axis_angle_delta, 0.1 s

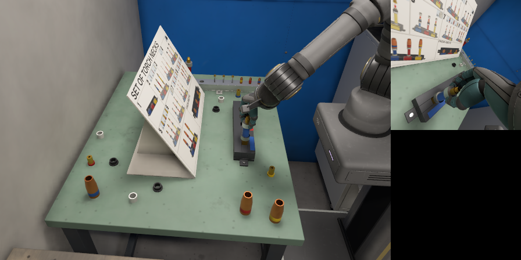R 417 80 113, 0 0 -100, 33 -94 0, 18, tips 13 23 104, 21 55 105, 6 53 105. Base. Camera 514 737 627, 6 -76 -64, -100 -7 0

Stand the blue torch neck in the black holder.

position: 0.0 0.0 -1.7; rotation: -0.09 0.88 0.46 0.1; gripper: 0.3; thumb: 0.2 1.6 -0.5; index: -0.2 -1.1 -0.3; middle: 0.0 -0.6 -0.2
base: 0.0 0.0 0.0
